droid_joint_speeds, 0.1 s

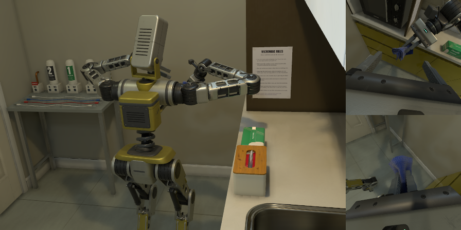R joints 95 69 -78 136 -89 57 -1, 381 -116 180, 42 57 -71, 90 -37 24, 16. L joints 100 52 -74 134 -88 45 21, 352 0 260, 31 -81 -50, -94 -35 0, 110. Torso joints 362. Base. Camera -1632 -757 881, 86 33 -38, 32 -94 -8

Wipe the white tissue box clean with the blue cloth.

[0.00, 0.03, 0.01, 0.03, 0.00, 0.00, 0.01, 0.92, 0.02, 0.00, 0.01, 0.03, -0.02, 0.01, 0.05, 0.00, 0.000, -0.017, 0.001, -0.01]
